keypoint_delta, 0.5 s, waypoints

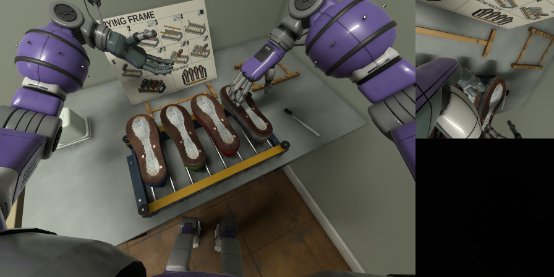R 136 352 326, 4 99 -10, -90 -1 -44, 95, tips 15 -8 124, 21 102 126, 4 102 126, -13 103 122. L -134 276 429, 97 -14 -18, -18 -96 -20, 92, tips 15 7 124, 21 -100 125, 4 -101 125, -13 -101 121. Base. Head 6 63. Camera 535, 0 89 45, 100 0 0

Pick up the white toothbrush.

R500500500503501502495500498t501500500i500500500m500500500r500501500 L500500500499495499501504501t500500500i500499500m500500500 B515475500 E500500
